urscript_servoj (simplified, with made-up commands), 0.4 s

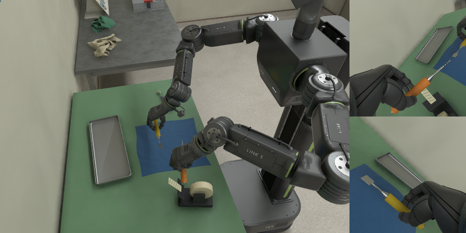R joints 79 22 -101 93 37 -69 87, 574 -20 78, 5 -1 -100, 100 0 5, 13, tips 13 24 105, 20 50 106, 6 50 105, -8 35 47, -18 35 43. L joints 90 72 -89 116 67 -61 40, 519 286 213, 0 -1 -100, -99 17 0, 13, tips 13 -24 104, 19 -50 106, 5 -50 106, -8 -34 48, -18 -34 43. Torso joints 726. Base. Camera 611 765 912, -11 -70 -70, -99 17 -2
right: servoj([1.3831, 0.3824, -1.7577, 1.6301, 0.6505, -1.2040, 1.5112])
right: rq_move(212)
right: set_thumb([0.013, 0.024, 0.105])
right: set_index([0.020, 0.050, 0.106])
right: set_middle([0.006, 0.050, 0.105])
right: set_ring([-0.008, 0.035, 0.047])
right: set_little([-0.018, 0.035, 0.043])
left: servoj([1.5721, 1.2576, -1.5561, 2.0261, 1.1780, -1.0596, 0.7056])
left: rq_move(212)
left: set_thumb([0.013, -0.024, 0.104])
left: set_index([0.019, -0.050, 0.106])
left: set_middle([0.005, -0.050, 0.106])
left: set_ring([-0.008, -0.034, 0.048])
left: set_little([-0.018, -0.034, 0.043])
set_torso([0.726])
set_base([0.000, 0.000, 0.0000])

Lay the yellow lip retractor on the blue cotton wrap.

right: servoj([1.3830, 0.3793, -1.7573, 1.6250, 0.6521, -1.2031, 1.5090])
right: rq_move(255)
right: set_thumb([0.015, 0.037, 0.101])
right: set_index([0.019, 0.044, 0.104])
right: set_middle([0.005, 0.044, 0.103])
right: set_ring([-0.008, 0.034, 0.047])
left: servoj([1.5707, 1.2567, -1.5570, 2.0187, 1.1833, -1.0552, 0.6889])
left: rq_move(255)
left: set_thumb([0.014, -0.036, 0.101])
left: set_index([0.018, -0.043, 0.104])
left: set_middle([0.005, -0.044, 0.103])
left: set_ring([-0.008, -0.034, 0.047])
set_base([0.003, 0.005, 0.0163])
